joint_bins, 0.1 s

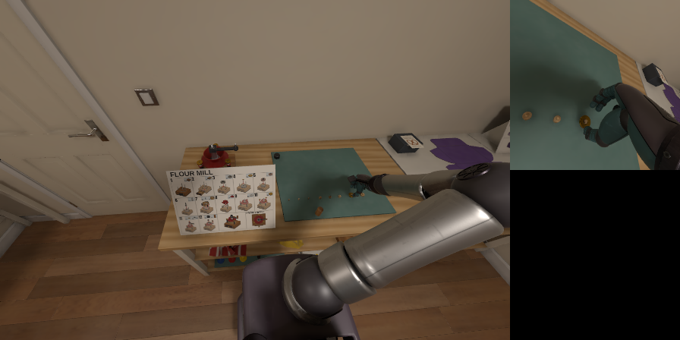R joints 74 47 29 102 13 5 -50, 446 -376 58, 0 0 -100, 93 -36 0, 37, tips 15 21 124, 24 74 126, 7 73 125, -10 40 66, -21 39 60. Torso joints 727. Base. Camera 19 146 759, 65 -5 -76, -8 -100 0

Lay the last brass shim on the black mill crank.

129 132 129 128 127 125 127 100 128 128 128 128 128 128 128 128 128 128 128 128 128 128 128 128 128 128 128
